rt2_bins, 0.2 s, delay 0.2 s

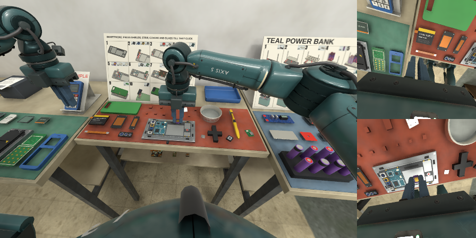R 459 37 63, 0 0 -100, -1 -100 0, 12. L 437 387 131, -1 0 -100, 0 -100 0, 8. Base. Camera 112 7 386, 73 6 -68, 8 -100 0

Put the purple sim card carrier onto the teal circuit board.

0 124 138 120 128 128 128 231 128 128 128 128 128 128 234 128 128 128
